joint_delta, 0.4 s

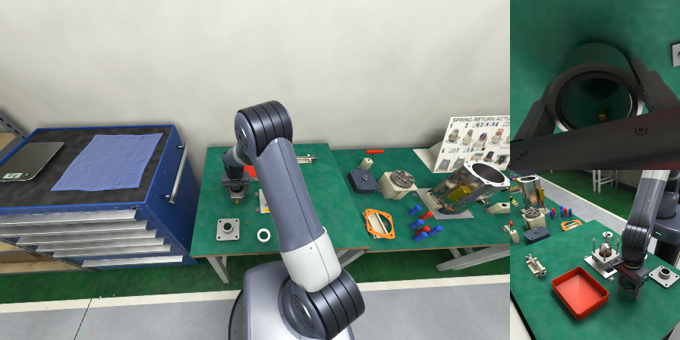R joints -25 55 83 0 42 25, 501 206 27, 0 0 -100, 0 -100 0, 72. Torso joints 532. Base. Head -3 50. Camera 19 151 753, 64 -3 -77, -5 -100 0

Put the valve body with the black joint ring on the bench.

R501515496501490499489 B500500500 E500500
